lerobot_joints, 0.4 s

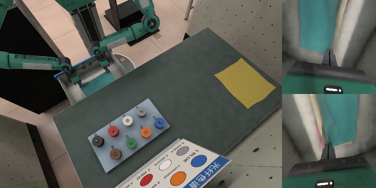R joints 9 59 -78 117 8 -58 -10, 256 -281 690, 21 1 -98, 98 0 21, 2. L joints 37 7 -110 98 21 -83 19, 253 -67 691, 21 0 -98, -98 0 -21, 2. Torso joints 746. Base. Camera 920 -190 1610, -36 22 -91, 56 83 -2
{"right_j1.pos": 9.1, "right_j2.pos": 58.9, "right_j3.pos": -78.2, "right_j4.pos": 117.2, "right_j5.pos": 8.1, "right_j6.pos": -58.5, "right_j7.pos": -10.3, "right_grip.pos": 2, "left_j1.pos": 36.5, "left_j2.pos": 7.2, "left_j3.pos": -110.1, "left_j4.pos": 97.8, "left_j5.pos": 20.6, "left_j6.pos": -82.8, "left_j7.pos": 18.9, "left_grip.pos": 2, "t1.pos": 746.1, "forward.pos": 0.0, "left.pos": 0.0, "turn_left.pos": 0.0}

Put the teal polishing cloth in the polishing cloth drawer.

{"right_j1.pos": 8.9, "right_j2.pos": 58.8, "right_j3.pos": -78.3, "right_j4.pos": 117.2, "right_j5.pos": 7.7, "right_j6.pos": -58.7, "right_j7.pos": -10.1, "right_grip.pos": 3, "left_j1.pos": 36.4, "left_j2.pos": 7.2, "left_j3.pos": -110.3, "left_j4.pos": 97.8, "left_j5.pos": 20.3, "left_j6.pos": -83.0, "left_j7.pos": 19.1, "left_grip.pos": 3, "t1.pos": 746.1, "forward.pos": -0.1, "left.pos": 0.0, "turn_left.pos": 0.0}
